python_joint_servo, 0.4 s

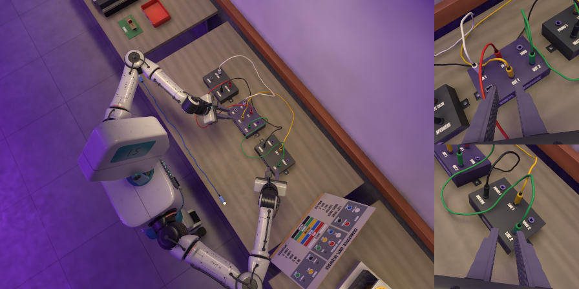R joints 103 67 -113 113 85 -37 0, 536 -214 143, 49 43 -76, 72 -69 9, 27. L joints 97 49 -105 123 52 -62 62, 523 137 143, 60 -18 -78, -39 -92 -10, 27. Torso joints 404. Base. Camera 237 -371 1459, 11 29 -95, 84 -53 -6
right.servo_j([1.792, 1.165, -1.966, 1.973, 1.492, -0.652, -0.005])
right.gripper.move(0.027)
left.servo_j([1.701, 0.847, -1.840, 2.154, 0.899, -1.079, 1.086])
left.gripper.move(0.027)
torso.move(0.404)
base.move(0.000, 0.000, 0.000)

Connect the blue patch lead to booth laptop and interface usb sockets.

right.servo_j([1.937, 1.067, -1.932, 2.031, 1.559, -0.982, 0.006])
left.servo_j([1.903, 1.019, -1.849, 2.130, 1.354, -1.255, 0.588])
